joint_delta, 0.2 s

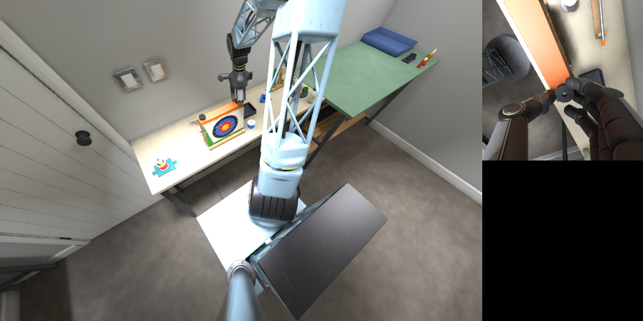R joints 44 23 23 111 -12 46 13, 598 -259 256, 2 -1 -100, 88 -47 2, 28, tips 0 -24 175, 30 13 176, 0 28 179, -30 15 176. Torso joints 680. Base. Camera -7 165 864, 40 -29 -87, -59 -81 0

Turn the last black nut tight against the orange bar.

R484497481501506494564485t500511496i500503501m500484495r500500500 B500500500
